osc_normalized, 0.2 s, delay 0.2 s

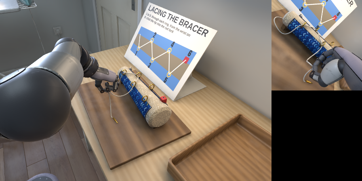R 469 -150 98, 0 0 -100, 90 -43 0, 0, tips 15 35 91, 16 44 92, 5 37 57, -9 35 50. Base. Camera 208 -573 509, 52 57 -63, 74 -67 1

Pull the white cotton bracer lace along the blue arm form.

[0.029, 0.050, -0.108, 0.000, 0.000, 0.000, 1.00, 0.000, 0.000, 0.000, 0.000, 0.000, 0.000, 0.000, 0.000, 0.000, 0.000, 0.000, 0.000, 0.000, 0.000, 0.000]
